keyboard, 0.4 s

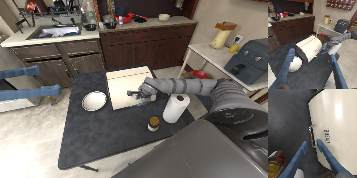R 35 586 420, -19 93 31, -24 -35 91, 32. L -278 216 237, 53 45 72, 79 5 -61, 124. Camera 1426, 0 74 67, 100 0 0

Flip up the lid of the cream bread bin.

R> a1 f6 x2
